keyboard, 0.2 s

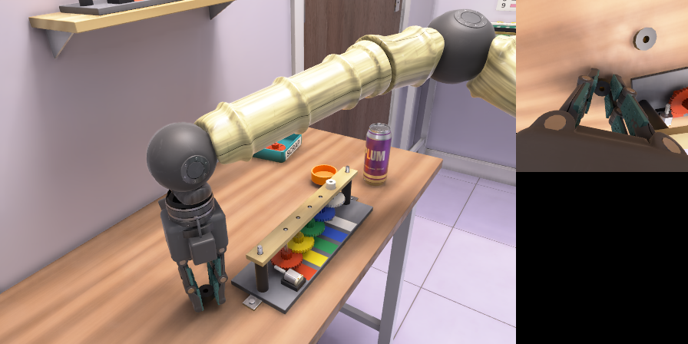R -109 455 435, 0 100 0, 92 0 38, 22. Camera 488, -3 50 87, 100 6 0

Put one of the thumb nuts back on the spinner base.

> d3 r39 q2 x22
